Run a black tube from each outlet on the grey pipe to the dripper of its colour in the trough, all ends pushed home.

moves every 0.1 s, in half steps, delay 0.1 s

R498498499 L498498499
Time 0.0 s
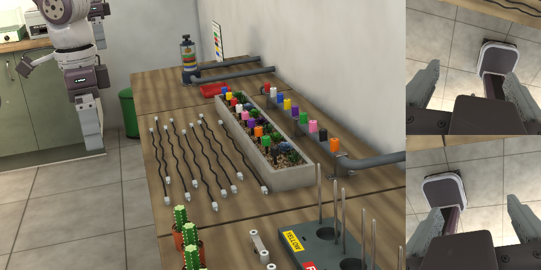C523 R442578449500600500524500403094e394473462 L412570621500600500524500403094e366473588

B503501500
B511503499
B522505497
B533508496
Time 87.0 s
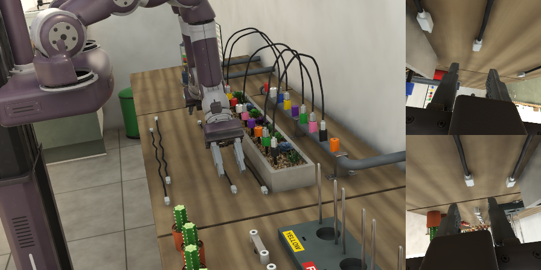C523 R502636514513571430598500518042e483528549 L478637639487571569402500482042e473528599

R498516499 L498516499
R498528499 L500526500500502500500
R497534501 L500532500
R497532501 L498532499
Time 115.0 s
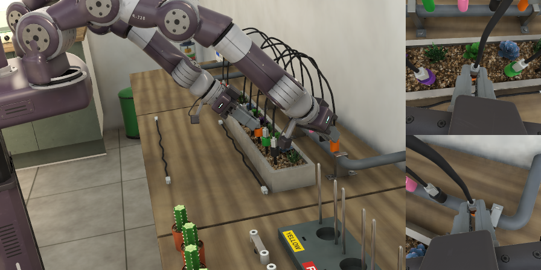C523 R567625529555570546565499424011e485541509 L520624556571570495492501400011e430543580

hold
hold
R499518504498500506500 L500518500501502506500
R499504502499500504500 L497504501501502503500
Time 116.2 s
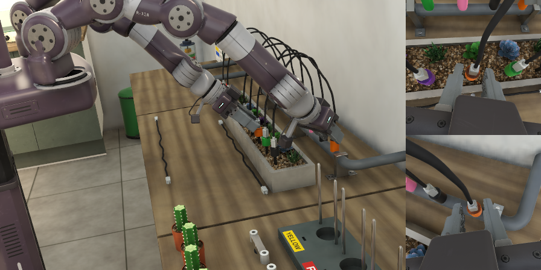C523 R567625529553571546565500424030e484538509 L520624556570571494492500400030e428541581

R491490496 L491492503
R485482490 L481484504
R475468480 L466470504502500501500
R464460471499498502500 L455460506505502503500
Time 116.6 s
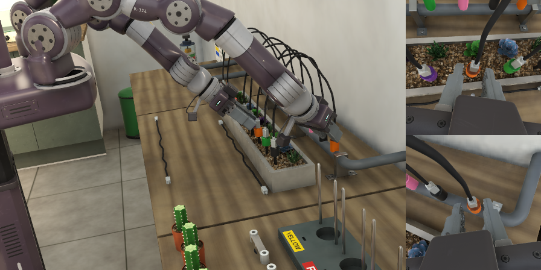C523 R563620526553571546565500424030e483533508 L516620556570571495491501400030e425538582

R459460465496496507500 L453464512510508510500
R456470461492496512500 L453476519515512517500
R454482461488494514500 L457488529519516522500
R449490461486492517500 L456496536520518523500
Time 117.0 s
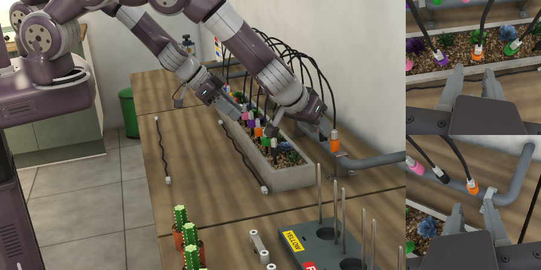C523 R555615519547577543567500426030e480523504 L508615560562578496483509402030e424523582

R444492462483490518500 L451500547522520525500
R435496463482490517500 L449502555524520526500
R429498466479490517500 L446504562524520526500
R423500472478488519512 L443510570522520525512
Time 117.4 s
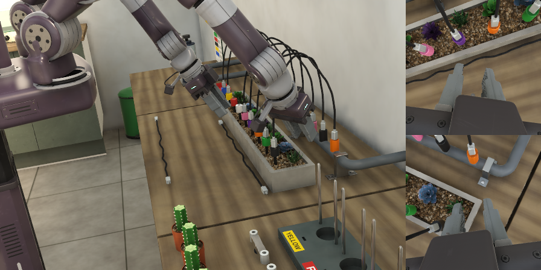C523 R543615511535587536572499431030e477514502 L498616570548588502466520408030e429511584

R419504477476486518500 L441512576522520525500
R416506482473486518500 L439512579524520526500
R414508488472484517500 L438514584524520526500
R414508492472482517500 L438514588522518525500
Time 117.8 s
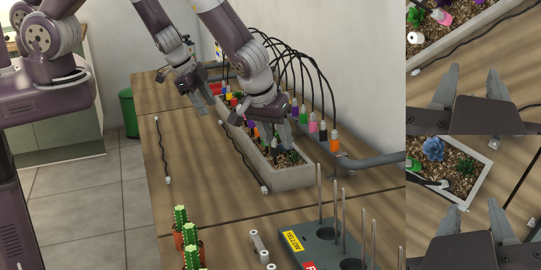C523 R524617507519596520580496440042e473506504 L485619589531594512447527420042e433504590

R412510498469482518500 L438514588522518525500
R411510503469482518500 L438512588522518525500
R414510509468480515500 L439512587522518525500
R418508514469478513500 L443512584520518523500
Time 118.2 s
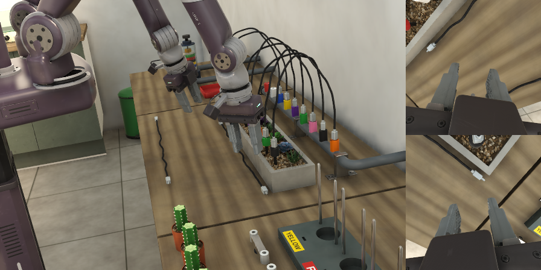C523 R506619507507600499588493452042e472500510 L473622607517596523432528432042e434503597

R421510521469478513500 L444512583520518521500
R424510523469478513500 L445512581520516521500e519506530
R426512527469478513500 L446512580520516521500e524508528
R429512529471478511500e487512537 L447512578520516521500e516514530
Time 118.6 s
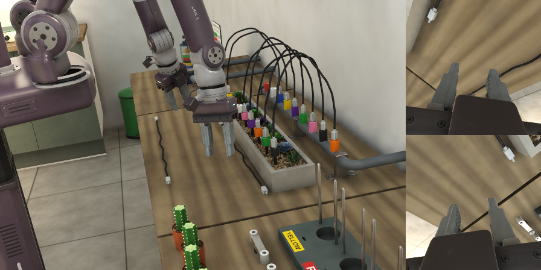C523 R491622512500598478595493468042e468500522 L462624624507594534421526445042e437503603

R431514531471478511500 L448512576520516521500
R434512533469478510500 L451508573520516521500
R438512535470478509500e471532575 L452510571520518521500e506512516
R439514536470478509500 L453512570520518521500
